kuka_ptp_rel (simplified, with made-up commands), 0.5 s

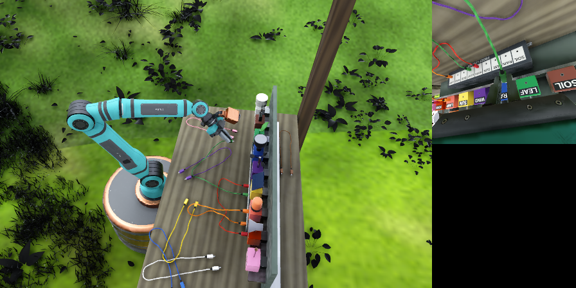R joints -23 -28 127 -36 45 51, 504 90 997, 73 -14 -67, 18 98 -1, 13. Base. Camera 662 -924 2198, -14 62 -77, 97 23 2

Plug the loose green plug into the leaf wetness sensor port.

PTP_REL {A1 4.56, A2 3.93, A3 -0.40, A4 10.35, A5 -15.73, A6 -17.96}
GRIP(0.0)
